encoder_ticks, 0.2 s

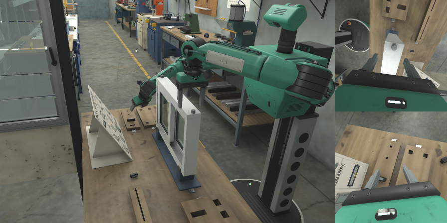R joints 73 46 -86 85 43 -93 -74, 701 -420 894, 24 -56 -79, -91 -42 2, 67. L joints 115 37 -99 93 110 -95 -35, 602 180 1173, 0 0 -100, 100 0 0, 76. Torso joints 644. Base. Camera 964 1009 1577, -28 -85 -44, -95 30 2
2882,2566,1074,3013,2537,993,1210,67,3358,2465,921,3104,3302,967,1654,76,644,0,0,2048

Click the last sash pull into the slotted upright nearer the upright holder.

2878,2503,1102,2918,2572,961,1261,67,3358,2465,921,3104,3303,967,1654,76,644,0,0,2048
